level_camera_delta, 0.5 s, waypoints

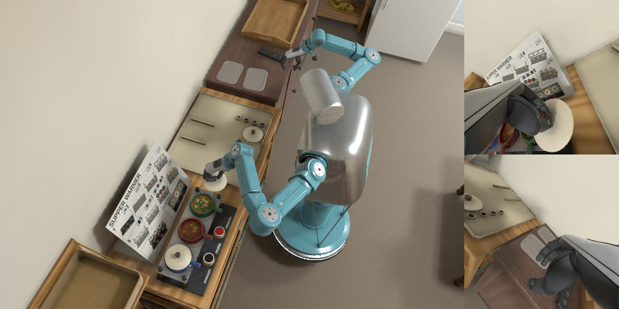R 342 1401 1514, 0 100 0, -98 0 17, 37, tips 15 21 124, 24 73 125, 7 73 125. L -34 1400 843, 0 100 0, 100 0 9, 12, tips 15 -32 124, 21 -58 125, 4 -60 125. Base. Camera 1579, 2 82 57, 100 -3 0

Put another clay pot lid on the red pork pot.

R500500500500500500501t500500500i500500500m500500500 L423492333499500500488t502484495i499510496m501505498
